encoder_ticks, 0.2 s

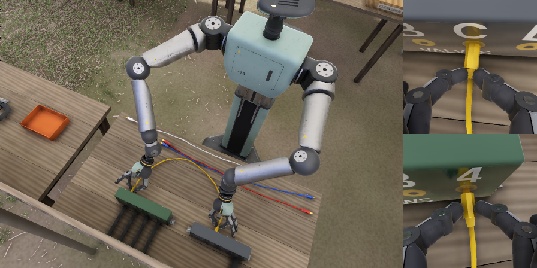R joints 82 36 -129 83 -18 -37 -147, 700 -282 900, 68 -10 -72, 3 -99 17, 11, tips 0 -16 144, 23 78 145, 0 12 146, -23 77 145. L joints 83 17 -126 84 -49 -40 -110, 648 155 896, 58 19 -79, 11 -98 -16, 1, tips 0 11 143, 23 -79 144, 0 -8 145, -23 -79 145. Torso joints 880. Base. Camera 941 142 2148, -46 -20 -86, -49 87 6
2981,2461,584,2994,1845,1626,374,11,0,-16,144,23,78,145,0,12,146,-23,77,145,2993,2240,618,2998,1493,1589,799,1,0,11,143,23,-79,144,0,-8,145,-23,-79,145,880,0,0,2048

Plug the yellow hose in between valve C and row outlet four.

2988,2481,558,3023,1886,1628,340,14,0,-18,144,23,78,145,0,14,146,-23,77,145,2993,2240,618,3000,1493,1588,800,0,0,-28,113,23,-79,144,0,46,91,-23,-79,145,880,0,0,2048
